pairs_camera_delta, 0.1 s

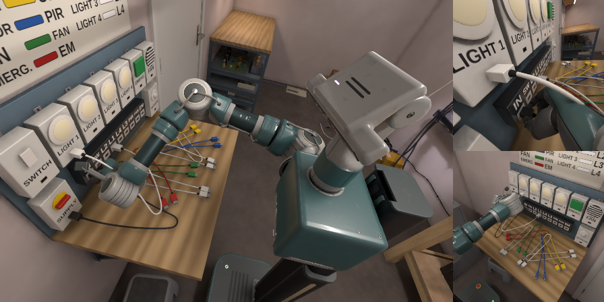R -434 83 697, -83 33 45, 10 -72 69, 3, tips 12 40 121, 14 72 126, 6 45 63, -10 43 56, -22 42 51. Base. Camera 738, 15 -69 -71

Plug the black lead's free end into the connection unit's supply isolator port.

position x=+0 y=-3 z=+6 rotation rx=-0.2 ry=-1.1 rz=-0.5 grip=-3 thumb thumb_x=+7 thumb_y=+26 thumb_z=-13 index index_x=+8 index_y=-43 index_z=-18 middle middle_x=+0 middle_y=+0 middle_z=+0 ring ring_x=+0 ring_y=+0 ring_z=+0 little little_x=+0 little_y=+0 little_z=+0 | base forward=+0 left=+0 turn_left=+0.2
